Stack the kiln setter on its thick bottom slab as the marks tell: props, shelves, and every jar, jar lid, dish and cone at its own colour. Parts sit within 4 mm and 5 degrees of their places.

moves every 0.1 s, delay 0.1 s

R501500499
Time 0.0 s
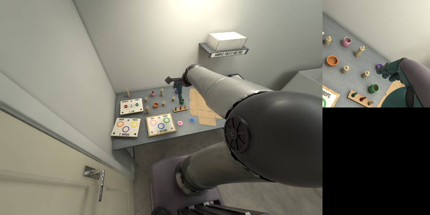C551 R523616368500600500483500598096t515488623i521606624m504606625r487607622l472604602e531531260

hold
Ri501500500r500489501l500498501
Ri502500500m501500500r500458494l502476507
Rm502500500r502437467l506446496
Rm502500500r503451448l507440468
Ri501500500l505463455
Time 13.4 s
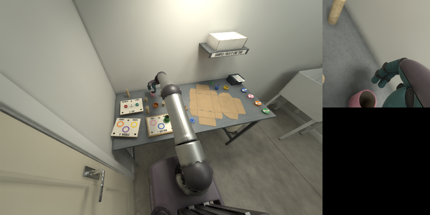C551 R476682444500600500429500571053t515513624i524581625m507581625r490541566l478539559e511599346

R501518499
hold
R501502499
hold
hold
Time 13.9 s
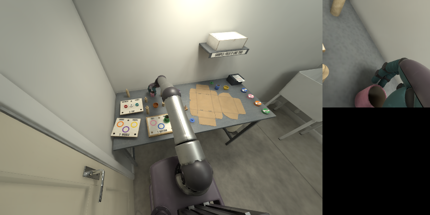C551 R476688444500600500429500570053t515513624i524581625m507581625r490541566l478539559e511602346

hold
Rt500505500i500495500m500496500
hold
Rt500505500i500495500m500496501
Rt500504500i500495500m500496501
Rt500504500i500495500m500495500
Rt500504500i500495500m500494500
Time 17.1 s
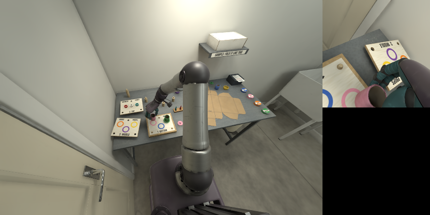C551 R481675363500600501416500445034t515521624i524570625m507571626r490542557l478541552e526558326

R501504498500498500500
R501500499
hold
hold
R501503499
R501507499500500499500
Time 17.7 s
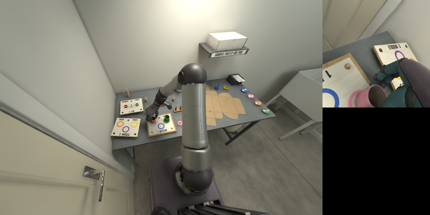C551 R481679361500600500419500441034t515521624i524570625m507571626r490542557l478541552e526560328

R501510499
R500509500
R500505499500500499500
hold
R501500499
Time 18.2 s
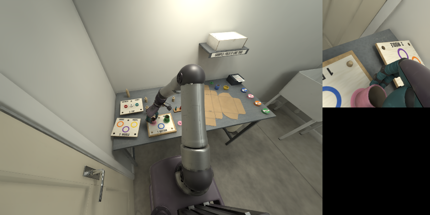C551 R481682361501600500419501441034t515521624i524570625m507571625r490542557l478541552e525562330

hold
hold
hold
Rt500508498i500496499m499496498r500501499
Rt500503500i500499500m500499500
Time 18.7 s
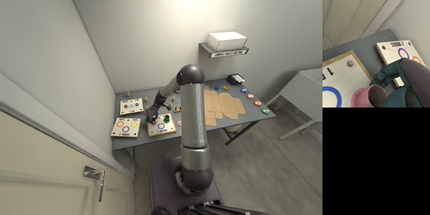C551 R481682361502600500419501441034t515521624i524570625m506571625r490542556l478541551e525562330

Rt500499500i500501500m500501500r500499500
Rt500497500i500503500m501503500r500499500
Rt500495500i500505500m500505500
Rt500491500i500509500m500510500r500499502l500499501
Rt500495500m500507500r500499506l501498505
Rm500504500r500499505l500499504
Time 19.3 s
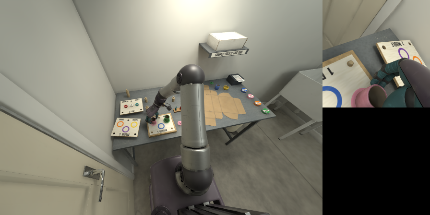C551 R482682361502600500419501441046t515515624i524576625m507577625r490541557l478541552e525562330

hold
Rr500500502l500500502
R501497499r500500502
R501485500500501500500r500500502
R504472502500503500500r500500502l501500502
R516463515500509500500r500500502
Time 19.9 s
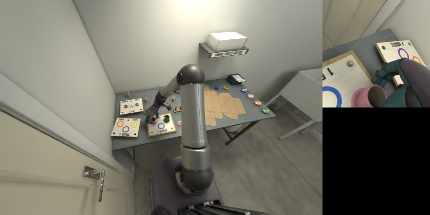C551 R482680361502600500419501442053t515513624i524580625m507581625r490540564l478540557e525560328

R531463530500516500500r500500502
R545471544500523501500l500500501
R552481551500528501500e522501501
R555489554500531501500
R556494555500533500500
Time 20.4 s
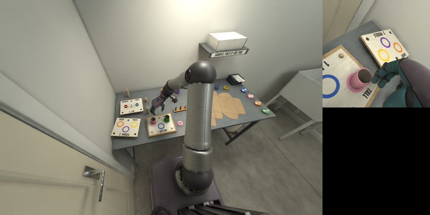C551 R494668374501600499407501462053t515513624i524580625m507581625r490540566l479539559e532557325

R556498555501535500500
R556500555501536500500
R556502555501536500500
R556503555501536500500
R556506555501535500500e513522515
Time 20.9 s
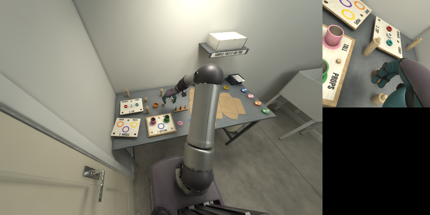C551 R517667397500600499401500512053t515513624i524580625m507581625r490540566l478539559e541562328

R555507555501533500500
R554510554501530500500
R551511552501527499500
R543514543501521499500
R532514532501515499500
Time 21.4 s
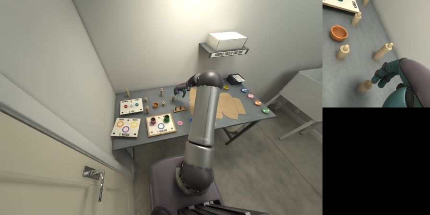C551 R542671423500600499419500558053t515513624i524580625m507581625r490540566l478539559e548576337

R518511518501509500500
hold
hold
hold
hold
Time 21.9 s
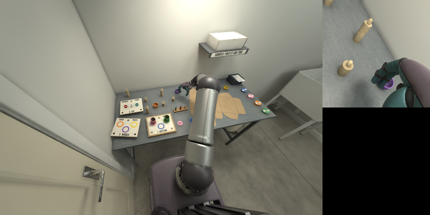C551 R548674429500600500426500567053t515513624i524580625m507581625r490540566l478539559e549581339

hold
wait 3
B500498500
B501492500
B503482501
B504472502
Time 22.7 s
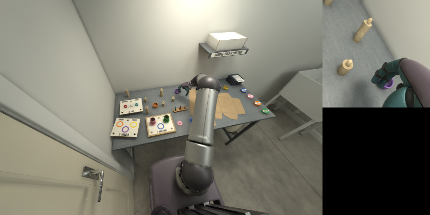C551 R549674429500600500426500567053t515513624i524580625m507581625r490540566l478539559e549580339

R502500500 B505463502
B506455502
B508447503
B509441503
B510436503
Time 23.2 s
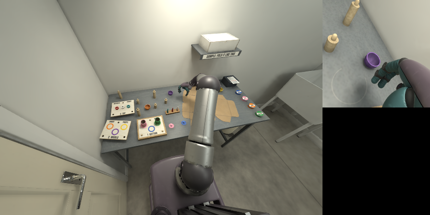C551 R548674429500600500426500567053t515513624i524580625m507581625r490540566l478539559e547581338

B510432503
B510429504
B510427504
B511427504
B511428504
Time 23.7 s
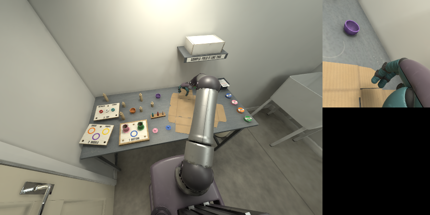C551 R548674429500600500426500567053t515513624i524580625m507581625r490540566l478539559e546581338

B510431504
B509434504
B509439503
B508445503
B507452502
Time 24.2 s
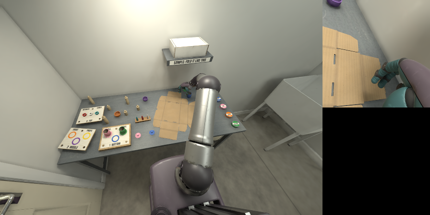C551 R548674429500600500426500567053t515513624i524580625m507581625r490540566l478539559e546581338

B506460502
B505469502
B503478502
B501488501
hold
